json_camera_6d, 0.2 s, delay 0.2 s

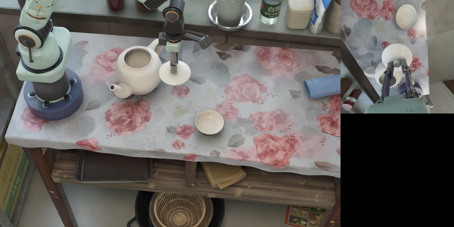R 11 -131 1391, 1 57 82, -12 82 -56, 18. Camera 1259, -2 -57 -82
{"arm": {"position": [0.011, -0.131, 1.391], "rotation": [0.993, 0.088, -0.077, -0.116, 0.818, -0.564], "gripper": 0.018}}

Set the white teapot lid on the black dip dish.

{"arm": {"position": [0.088, -0.062, 1.381], "rotation": [0.993, 0.085, -0.082, -0.117, 0.817, -0.565], "gripper": 0.000}}
